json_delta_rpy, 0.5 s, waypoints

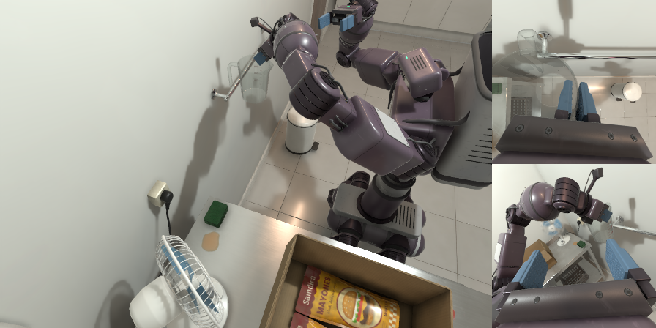R 455 -159 507, 51 86 -7, 81 -51 -28, 94. L 671 0 421, 64 -4 -77, -15 -99 -8, 10. Camera 332 868 999, 27 -54 -80, -92 -39 -5

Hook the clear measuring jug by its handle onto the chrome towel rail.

{"right": {"position": {"x": -0.5, "y": 0.2, "z": 0.5}, "rotation": {"roll": 0.0, "pitch": -0.1, "yaw": 0.1}}, "left": {"position": {"x": 24.9, "y": -49.1, "z": 0.6}, "rotation": {"roll": -0.3, "pitch": -0.2, "yaw": -6.8}, "grip": 0.00}}
